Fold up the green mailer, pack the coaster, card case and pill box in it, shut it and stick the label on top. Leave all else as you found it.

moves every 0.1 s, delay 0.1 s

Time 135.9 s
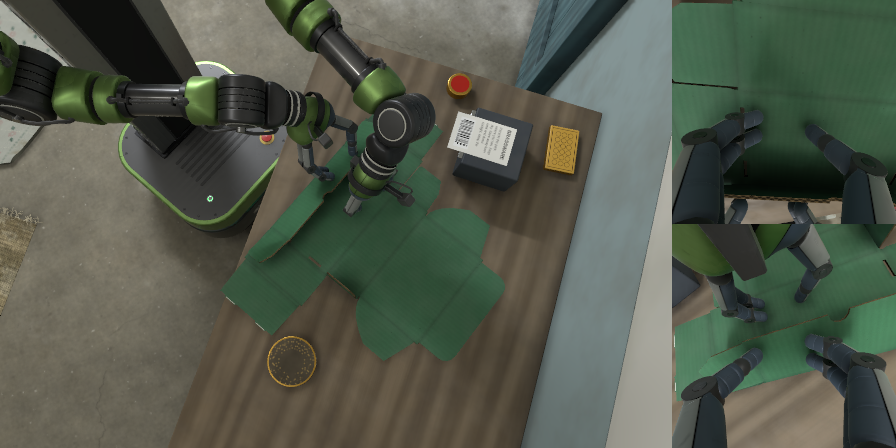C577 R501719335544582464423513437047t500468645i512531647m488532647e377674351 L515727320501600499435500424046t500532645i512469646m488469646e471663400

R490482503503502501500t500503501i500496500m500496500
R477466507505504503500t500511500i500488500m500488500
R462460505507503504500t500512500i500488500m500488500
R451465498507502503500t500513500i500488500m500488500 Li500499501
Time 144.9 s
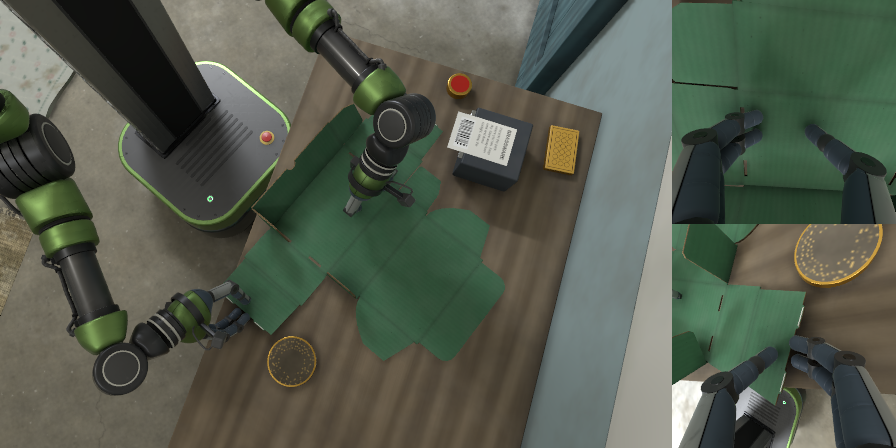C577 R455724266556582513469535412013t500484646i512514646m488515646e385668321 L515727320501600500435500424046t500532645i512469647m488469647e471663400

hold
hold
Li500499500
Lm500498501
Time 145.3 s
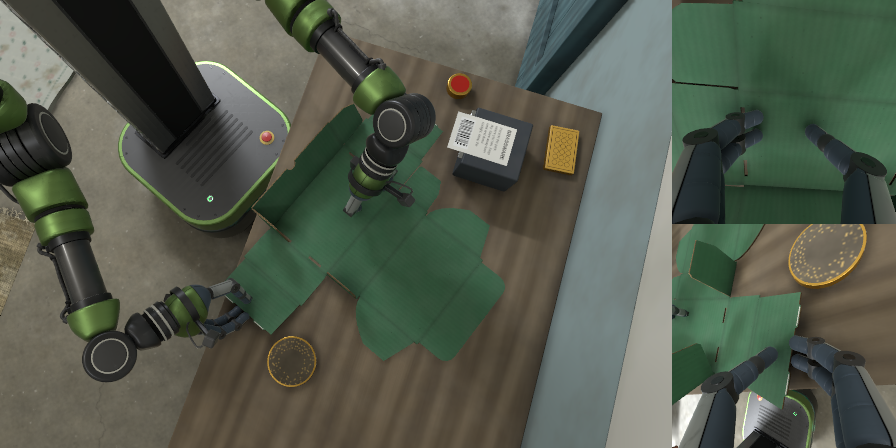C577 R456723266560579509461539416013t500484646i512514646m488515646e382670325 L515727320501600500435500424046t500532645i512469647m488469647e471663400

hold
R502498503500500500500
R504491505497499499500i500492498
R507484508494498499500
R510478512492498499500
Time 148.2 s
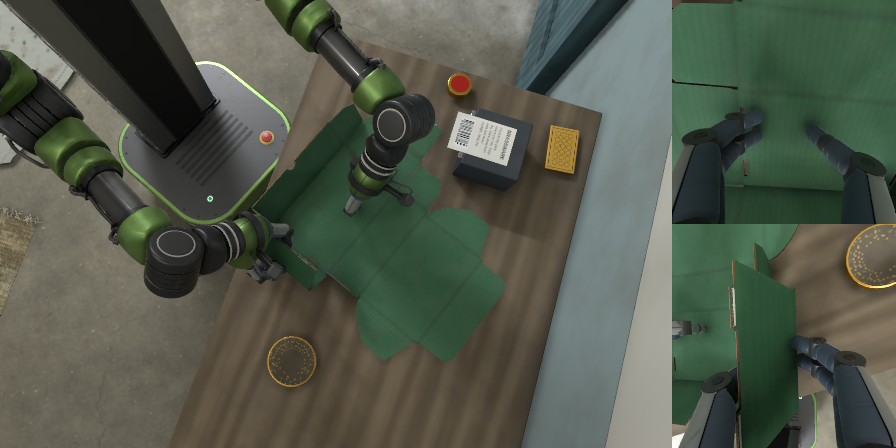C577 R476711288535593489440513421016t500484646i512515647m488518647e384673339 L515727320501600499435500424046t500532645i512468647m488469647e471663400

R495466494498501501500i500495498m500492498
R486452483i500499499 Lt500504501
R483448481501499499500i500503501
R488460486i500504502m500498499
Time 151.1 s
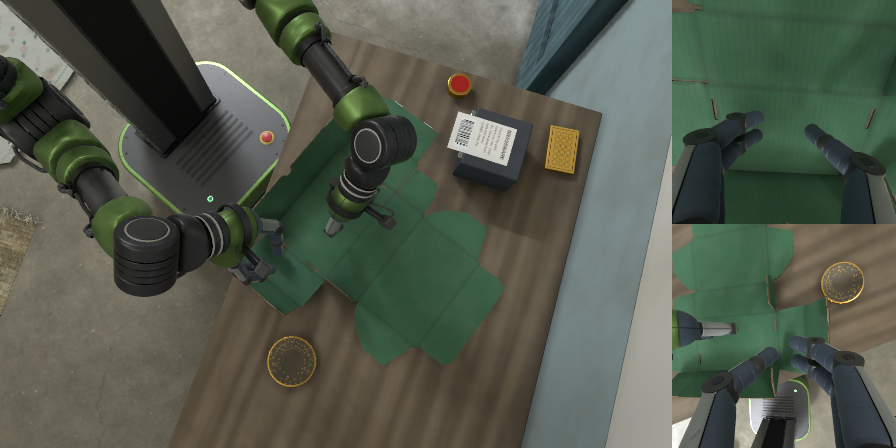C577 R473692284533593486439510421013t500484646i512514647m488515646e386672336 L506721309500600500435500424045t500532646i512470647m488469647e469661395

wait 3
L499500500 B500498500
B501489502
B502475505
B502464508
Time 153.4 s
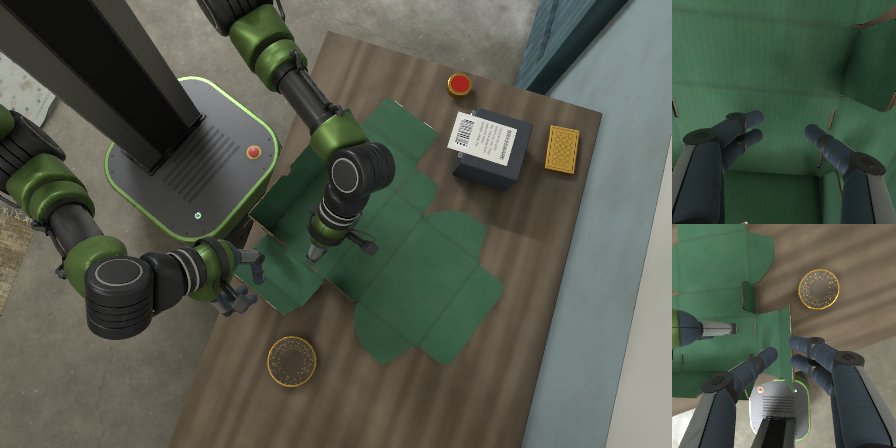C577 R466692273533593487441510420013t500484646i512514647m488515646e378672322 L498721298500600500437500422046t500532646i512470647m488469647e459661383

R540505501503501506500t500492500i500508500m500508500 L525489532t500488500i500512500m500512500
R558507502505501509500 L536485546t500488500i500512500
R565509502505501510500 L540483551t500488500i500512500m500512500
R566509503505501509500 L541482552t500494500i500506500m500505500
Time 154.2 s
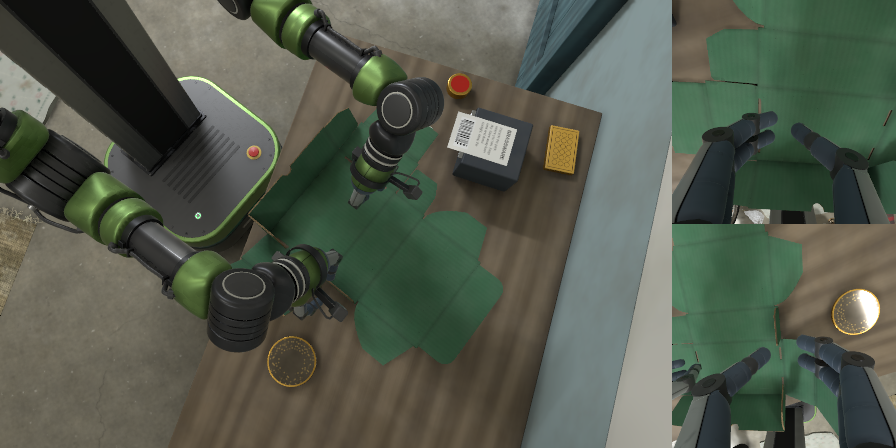C577 R495698273518598495438507422029t500476646i512522647m488522647e403661309 L516713321500600499437499422015t500516646i512485647m488484647e463664394

R510547501501500501500
R502546500 Li500498501
R499539501
R499525501 Lt500501500
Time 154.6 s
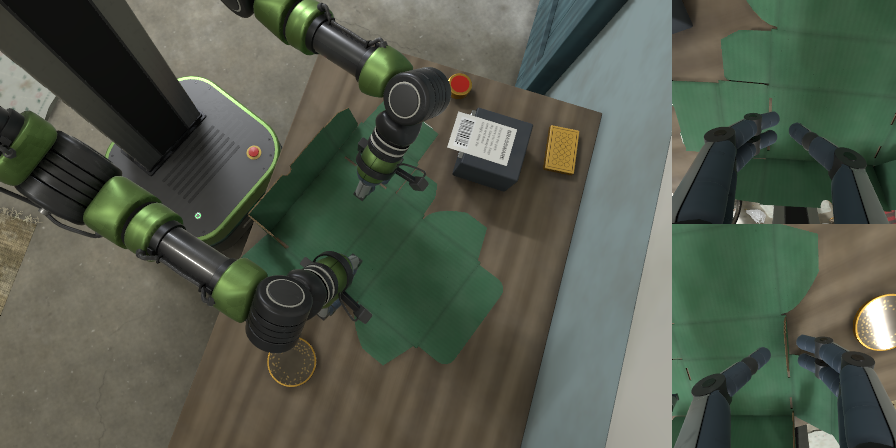C577 R501711274515599497438507422029t500476646i512522647m488522647e408657308 L518712323500600500437500422012t500515645i512486647m488486646e464664394

R499513501
hold
hold
hold
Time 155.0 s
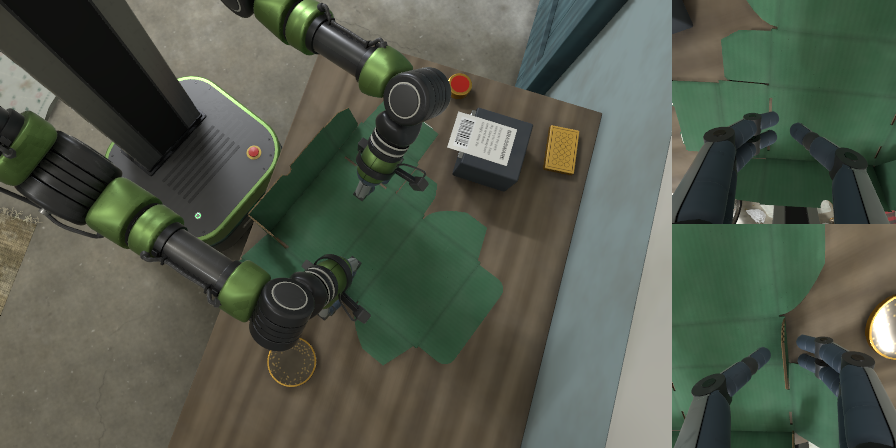C577 R501718274515599497438507422029t500476646i512522647m488522647e408657308 L518712323500600500437500422013t500515645i512486647m488485647e464664394

hold
Rt500506500i500495500m500495500
R499499500
R499500500t500506500i500495500m500495500
Rt500506500i500494500m500495500
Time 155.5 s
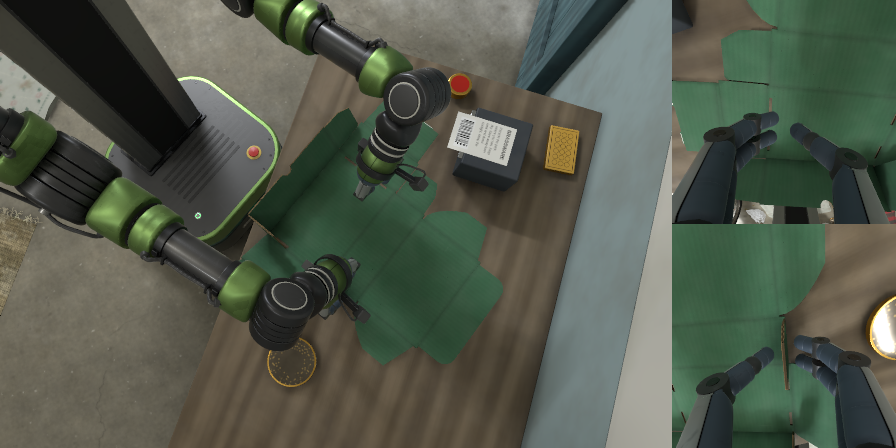C577 R501718274515599497438507422021t500481646i512519647m488519647e408657308 L518712323500600500437500422013t500515645i512486647m488485647e464664394

Rt500506500i500495500m500495500 L499499501
Rt500506500i500494500m500495500
R499500500t500506500i500494500m500495500
Rt500506500i500494500m500495500
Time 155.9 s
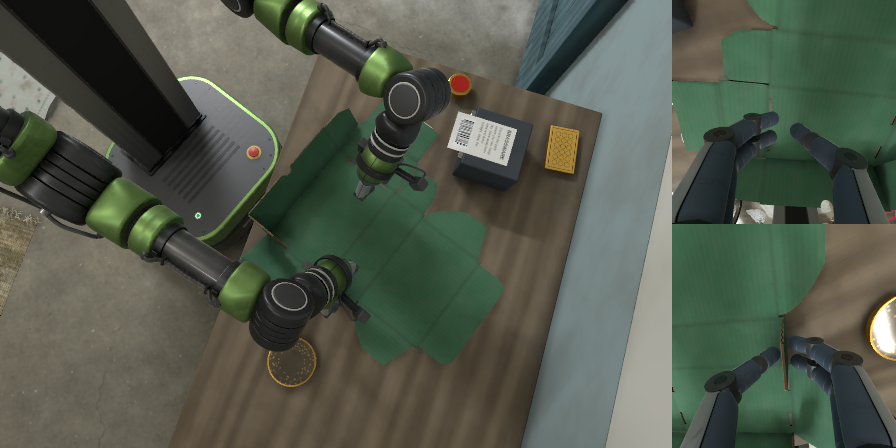C577 R501718273515599497438507422008t500488646i512513647m488513647e408657308 L518712323500600500437500422013t500515645i512486647m488485647e464664394

R499500500500499500500t500506500i500494500m500495500
R499499499i500494500m500495500
R495499495t500500499i500499499m500495500
R491500490t500504498i500496498m500498499
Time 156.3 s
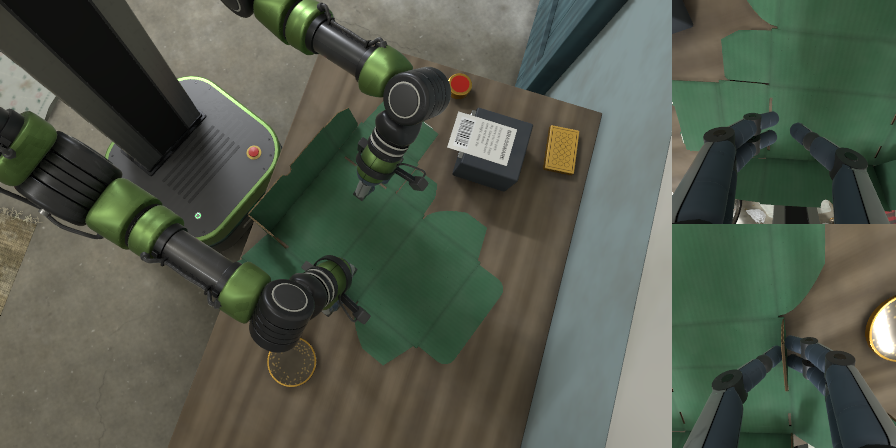C577 R501718273515599497438507421000t500492647i512509648m488509647e408657308 L518712323500600500437500422013t500515645i512486647m488485647e464664394

R487500486t500509496i500494497m500496498
R486499484t500513494i500491496m500494496
R485499484t500513494i500490496m500493496
R486499484
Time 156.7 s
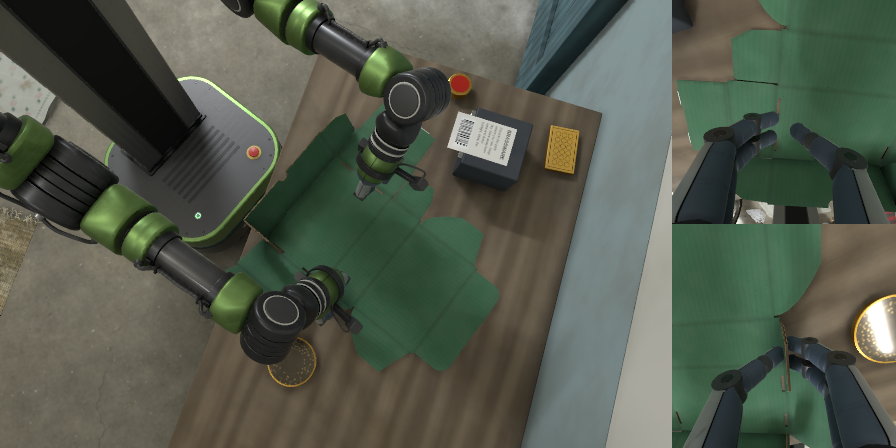C577 R497718269515599497439507421000t500493645i512509647m488508646e407658306 L518712323500600500437500422013t500515645i512486647m488485647e464664394

R489499488t500511495
Rm500492497
hold
hold
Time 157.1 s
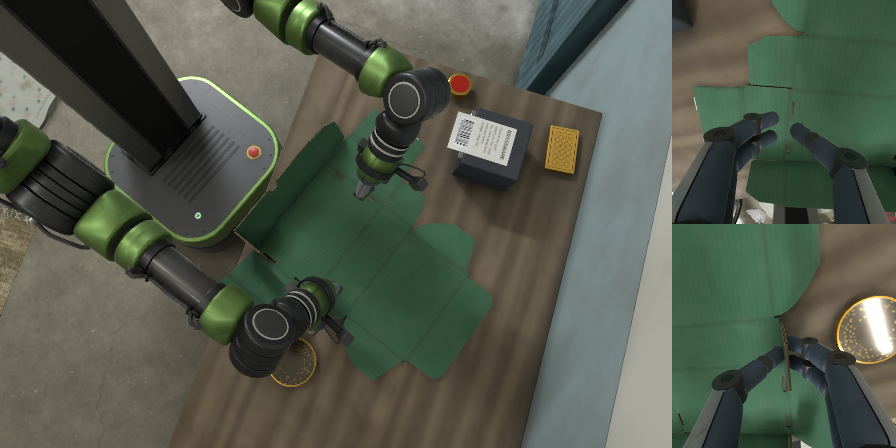C577 R494718265515599497439507421000t500493645i512509647m488509646e405658305 L517712323500600500437500422013t500515645i512486647m488485647e464664394

hold
Rt500508497i500492497m500494498 L510500500496500502500
R499498501t500503499i500497499m500498499 L520501500492501503500
R499497501t500499500i500501500m500501500 L529502500489501504500
R499495501499500499500t500498500i500502500m500502500 L532503500488502505500
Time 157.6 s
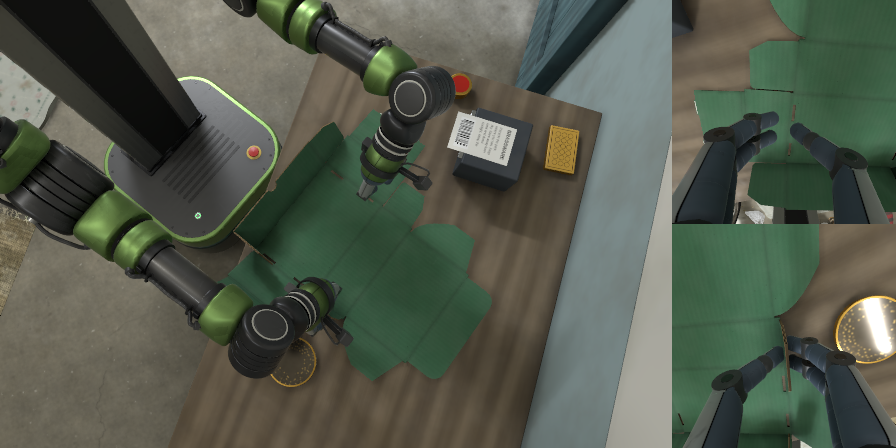C577 R494718265515599497439507421000t500493646i512509647m488509647e405658305 L520713323499600497437497422013t500515645i512486647m488485647e466663394

R497485503496501498500t500497500i500503500m500503500 L532503500489502505500
R495474505494501496500t500496500i500504500m500504500 L529503500489502505500
R494466510491501494500t500487500i500511500m500512500 L525503501491502504500
R493466515489501493500t500480500i500518499m500519500 L520504502493502503500
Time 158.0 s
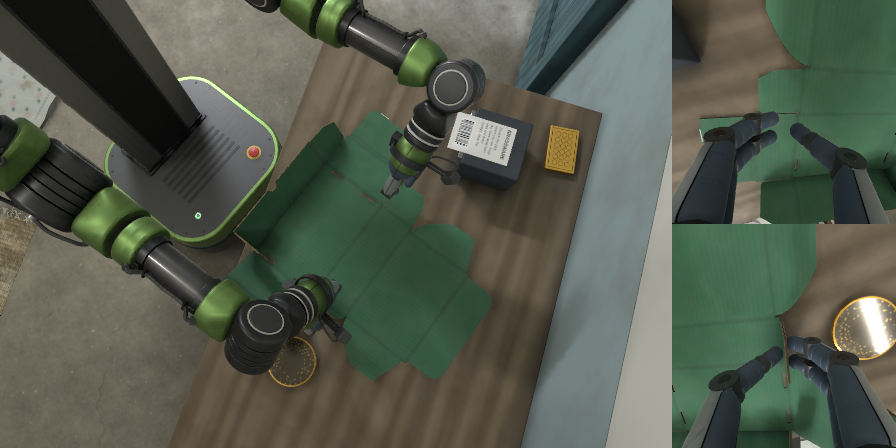C577 R494715265517598494438506422005t500490646i512512647m488512647e403660307 L530714322493599485436484425013t500515645i512486647m488485647e474659393

R494473526488501492500t500475500i500524499m500525500 L515505503495502502500
R496483536487501491500t500473499i500527499m500528500 L510506503
R497492545486502491500t500472500i500528500m500529500 L507506504499501501500
R498497550485502491500t500477500i500523500m500522500 L504507504500502501500
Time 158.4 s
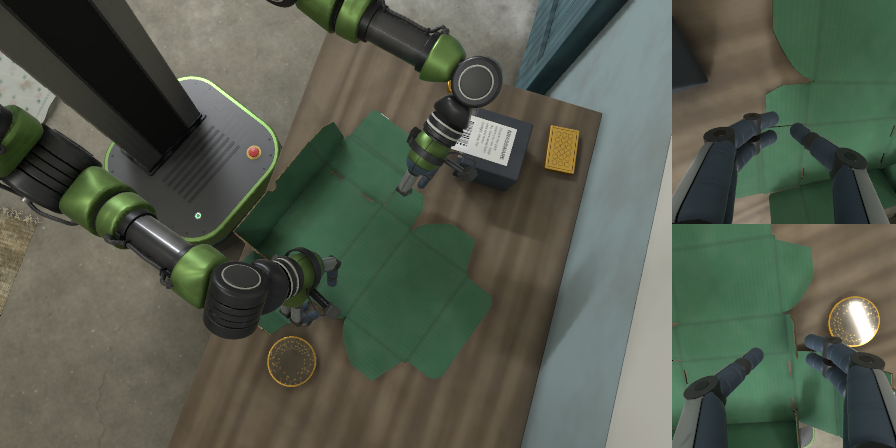C577 R492706272525595481438501422054t500464646i512535647m488536647e395666315 L536716322489597478435477428013t500515645i512486647m488485647e480656393

R498501551486502491500m500513499 L503507504
R498506546487501491500 L502507504501502500500
R498516536490501493500t500498499 L502507505501502501500
R498526524 L502507504
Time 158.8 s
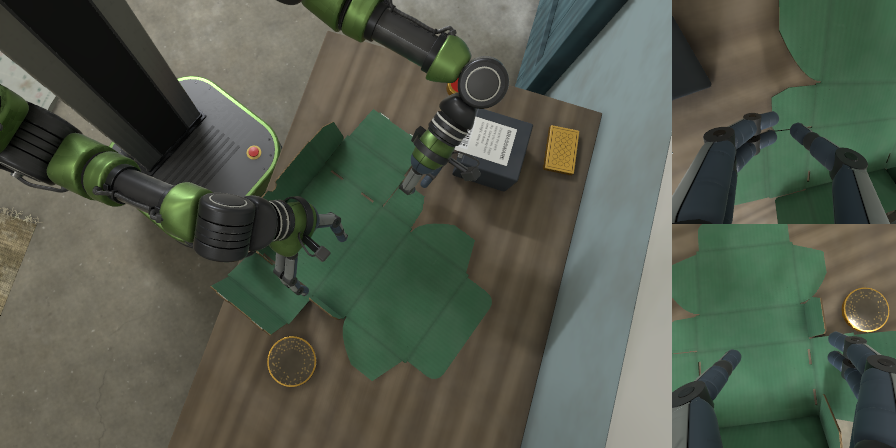C577 R492706287533588466436495424098t500442646i512557647m488557647e384671327 L537718324488597478434476429013t500515645i512486647m488485647e482654392

R499535513497500497500 L503507504501502501500
R499540506 L503507504501502500500
R499539502
R498536501 L500502502500501500500
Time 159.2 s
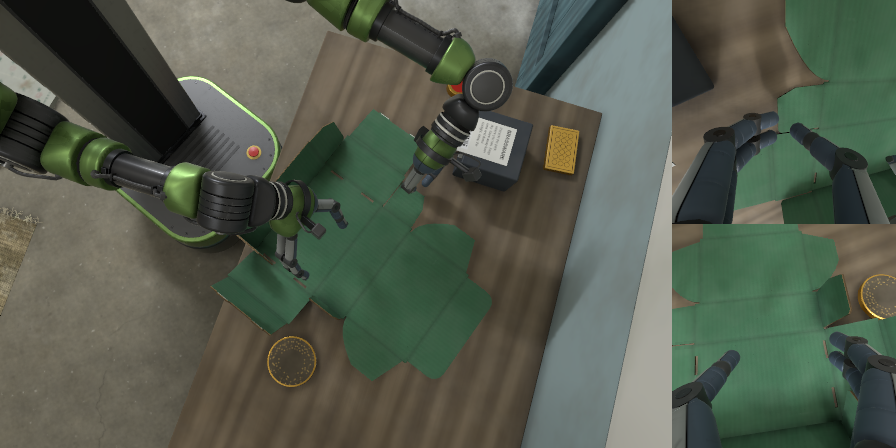C577 R492715293536585461435493424099t500442645i512557647m488558646e379673330 L538721325487597480432476430013t500515645i512486647m488485647e485652391

R498529500
R498523500
R499518500
R499515500
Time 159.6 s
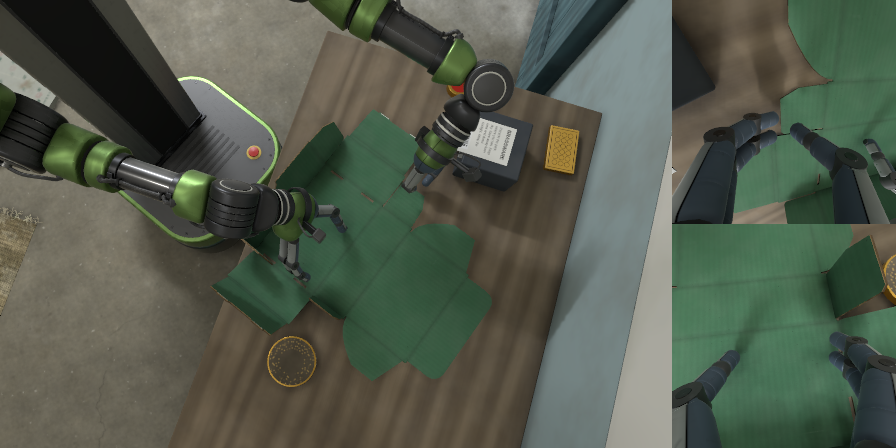C577 R492726293537585461435493424099t500442645i512557647m488558646e379673331 L539722325486597480432476431013t500515645i512486647m488485647e485651391

hold
R498513500
Rt500498501m500499501
hold
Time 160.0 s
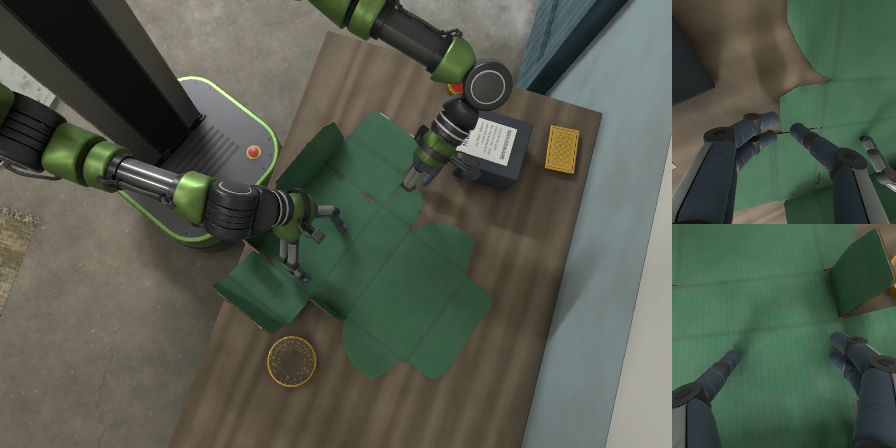C577 R492726293539584462435495424098t500443645i512557647m488559646e379673331 L538721325487597480432476431013t500515645i512486647m488485647e486651391

hold
Rt500497500m500498501
hold
Rt500496500m500497502 L500500500
L501501500
hold
Rt500496500
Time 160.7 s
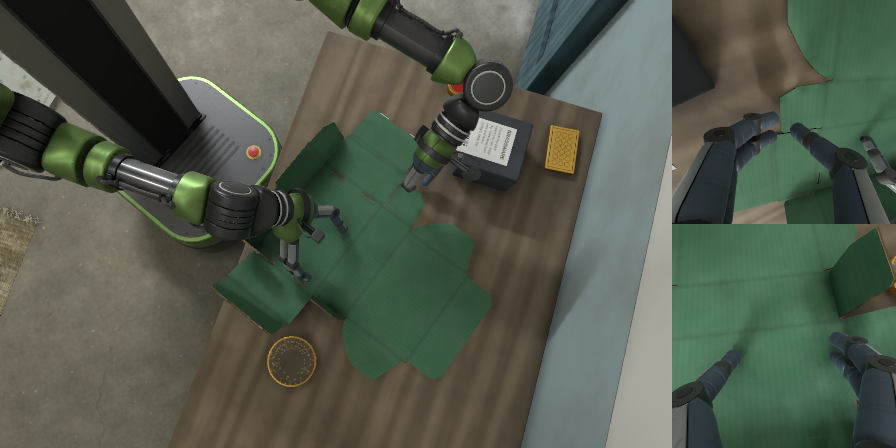C577 R492726293539584462436495424098t500443646i512557647m488558646e379673331 L538721325486597480432476431013t500515645i512486647m488485647e486650391

Rt500495500m500497501
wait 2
Rm500497501 L501508498501502500500
Rt500495499 L500516497501504501500
L498518496501505501500
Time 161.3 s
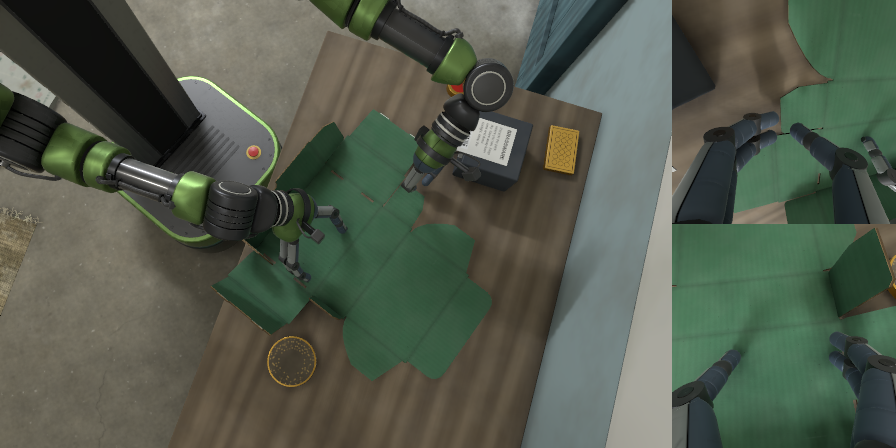C577 R492726293539584462435495424098t500442646i512557647m488558647e379673331 L539722325486597480432476431013t500515645i512486647m488485647e487650390

L496515494
Rt500494499m500497501 L494509492500504500500
L493505490500504500500
L494502492
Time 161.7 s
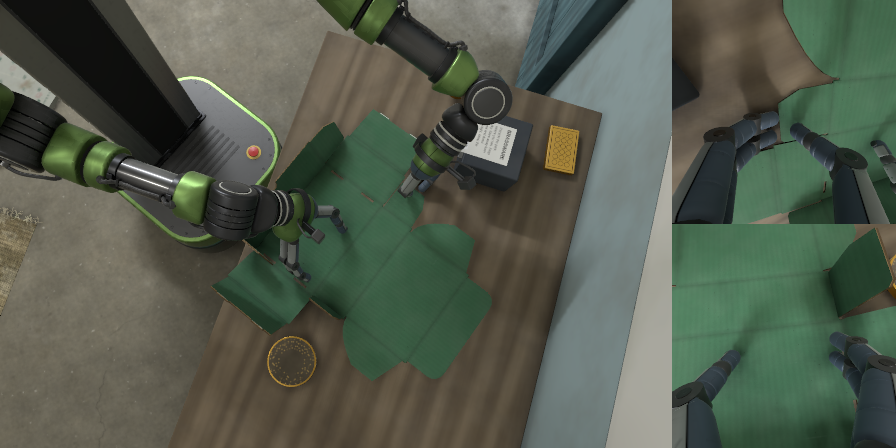C577 R492726293538584462435495424099t500442645i512557647m488558647e379673331 L538727324485597481429476434013t500515645i512486647m488486646e491645387

hold
hold
hold
Li500504499
